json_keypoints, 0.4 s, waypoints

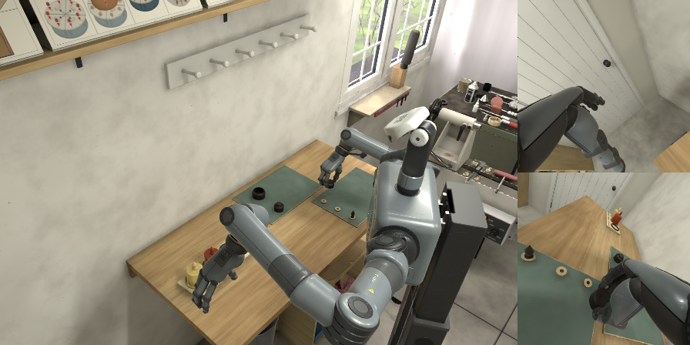R 276 -543 961, 0 -1 -100, 68 73 -1, 34, tips 16 21 123, 26 72 125, 6 72 124, -13 41 57. L 506 339 1231, 0 -1 -100, -56 -83 0, 96, tips 17 13 122, 29 -106 123, 6 -107 125, -18 -107 121. Camera 236 1042 2169, 18 -78 -60, -97 -24 2
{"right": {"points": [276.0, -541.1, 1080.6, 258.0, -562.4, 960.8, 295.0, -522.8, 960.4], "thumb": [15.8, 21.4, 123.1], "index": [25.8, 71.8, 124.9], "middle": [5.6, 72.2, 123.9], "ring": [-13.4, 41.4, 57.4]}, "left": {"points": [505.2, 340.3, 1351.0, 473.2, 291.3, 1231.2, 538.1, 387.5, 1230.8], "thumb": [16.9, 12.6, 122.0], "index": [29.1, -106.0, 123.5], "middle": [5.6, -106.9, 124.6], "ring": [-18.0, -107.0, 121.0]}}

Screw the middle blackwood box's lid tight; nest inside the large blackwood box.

{"right": {"points": [365.4, -474.7, 1089.1, 359.0, -493.6, 969.1, 372.3, -456.7, 969.0], "thumb": [21.3, 57.6, 110.1], "index": [23.8, 51.9, 119.5], "middle": [5.6, 55.2, 117.9], "ring": [-13.3, 41.5, 57.2]}, "left": {"points": [506.6, 340.4, 1350.4, 474.5, 291.4, 1230.7, 539.4, 387.6, 1230.1]}}
